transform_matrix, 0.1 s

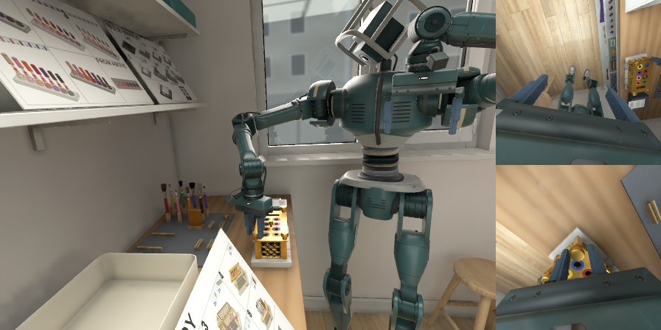R 480 -290 114, 0 -1 -100, -9 -100 1, 33. L 402 112 432, 0 0 -100, 0 -100 0, 110. Base. Camera 1093 108 517, -81 -54 -24, -54 84 -6
right matrix: 0.996 -0.092 0.004 0.480 -0.092 -0.996 -0.006 -0.290 0.004 0.005 -1.000 0.114; gripper: 0.033
left matrix: 1.000 0.002 0.000 0.402 0.002 -1.000 0.000 0.112 0.000 0.000 -1.000 0.432; gripper: 0.110
base: 0.000 0.000 0.000

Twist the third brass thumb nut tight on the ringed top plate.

right matrix: 0.935 0.354 0.000 0.480 0.354 -0.935 -0.010 -0.290 -0.003 0.009 -1.000 0.114; gripper: 0.000
left matrix: 1.000 0.002 0.001 0.402 0.002 -1.000 0.000 0.112 0.001 0.000 -1.000 0.432
